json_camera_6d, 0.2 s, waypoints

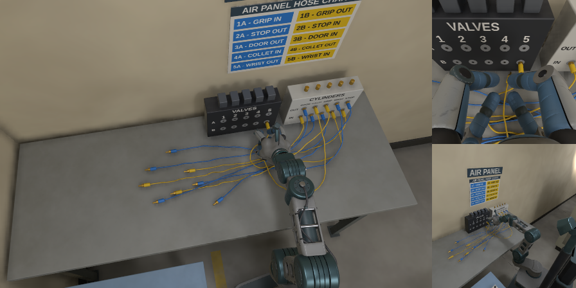R 185 -27 1216, -15 -41 90, 77 52 37, 24, tips 0 -22 156, 21 0 155, 0 20 155, -22 0 155. Base. Camera 1226, 1 -45 -89
{"arm": {"position": [0.185, -0.027, 1.216], "rotation": [0.618, -0.748, -0.242, 0.772, 0.519, 0.366], "gripper": 0.024, "thumb": [0.000, -0.022, 0.156], "index": [0.021, 0.000, 0.155], "middle": [0.000, 0.020, 0.155], "ring": [-0.022, 0.000, 0.155]}, "base": [0.000, 0.000, 0.000]}

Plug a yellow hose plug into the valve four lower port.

{"arm": {"position": [0.185, -0.027, 1.217], "rotation": [0.619, -0.748, -0.241, 0.772, 0.522, 0.364], "gripper": 0.032, "thumb": [0.000, -0.026, 0.158], "index": [0.026, 0.000, 0.157], "middle": [0.000, 0.025, 0.157], "ring": [-0.025, 0.000, 0.157]}, "base": [0.000, 0.000, 0.000]}
